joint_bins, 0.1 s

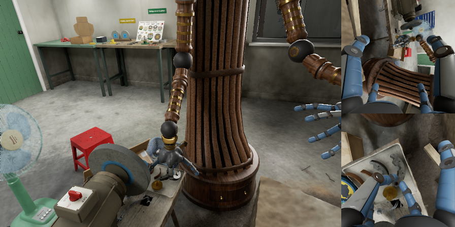R joints 4 -10 21 69 4 -60 -13, 344 -408 55, 0 0 -100, 97 -23 0, 11, tips 0 -15 179, 132 0 168, 0 16 179, -132 0 168. L joints 4 23 12 57 47 -115 93, 589 129 382, -33 -82 -47, 34 -57 75, 195, tips 0 110 179, 110 0 179, 0 -110 179, -110 0 179. Torso joints 469. Base. Camera 1195 -551 858, -88 16 -45, 20 98 -5

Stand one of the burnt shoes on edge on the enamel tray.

128 128 128 128 128 128 128 0 128 128 128 127 128 129 128 128 128 129 128 128 128 128 128 128 128 128 128 255 128 128 128 128 128 128 128 128 128 128 128 128 128 128 128 128
